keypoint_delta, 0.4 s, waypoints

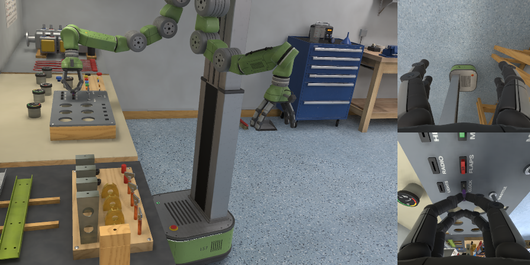R -528 537 1721, 10 94 -33, 96 0 29, 0, tips 18 -6 145, 18 9 146, -18 4 145, -18 -5 144. L 316 478 1332, 0 100 0, -92 0 -39, 126, tips 18 74 147, 18 -74 147, -18 -74 147, -18 74 147. Base. Camera 647, 3 37 93, 100 -9 0

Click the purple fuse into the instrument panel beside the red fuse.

R499500500496501498505501500t500534475i500453458m500456459r500544460 L500501501500499498500499498 B500500500
